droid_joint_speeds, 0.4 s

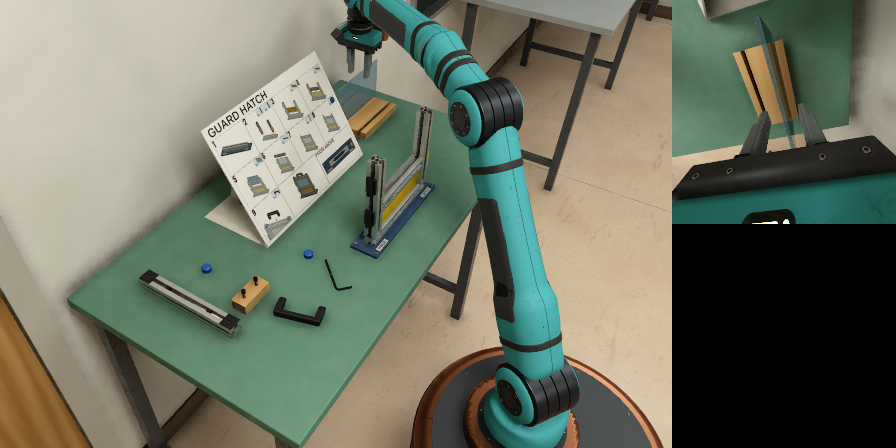R joints 31 29 61 0 89 57, 820 -452 149, 0 0 -100, 100 3 0, 40. Camera 17 824 977, 41 -60 -68, -82 -57 0

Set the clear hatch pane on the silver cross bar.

[0.00, 0.00, 0.03, 0.00, -0.02, 0.00, 0.64]
